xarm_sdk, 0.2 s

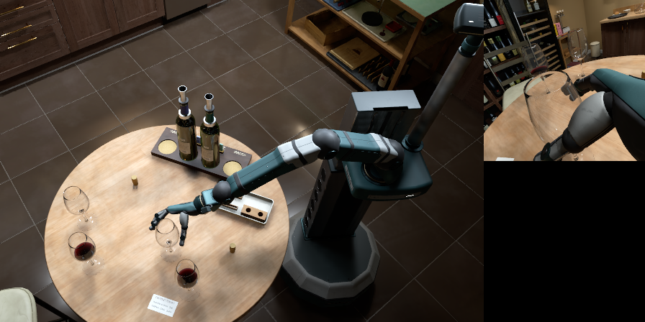R 284 -803 141, 68 -46 -57, -56 -83 0, 96, tips 15 -11 123, 21 105 125, 4 106 125. Base. Camera 929 -676 1451, -57 9 -81, 10 99 4
arm.set_servo_cartesian([284.3, -802.5, 140.6, -180.0, -55.0, -34.4])
arm.set_gripper_position(850)
arm.move_thumb(15.0, -11.1, 123.0)
arm.move_index(21.3, 104.7, 124.6)
arm.move_middle(4.1, 105.7, 125.3)
base.move(0.0, 0.0, 0.0)

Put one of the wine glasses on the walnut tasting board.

arm.set_servo_cartesian([284.1, -802.6, 140.5, -180.0, -55.0, -34.4])
arm.set_gripper_position(799)
arm.move_thumb(15.0, -1.1, 124.0)
arm.move_index(21.3, 97.7, 125.6)
arm.move_middle(4.1, 100.7, 125.3)
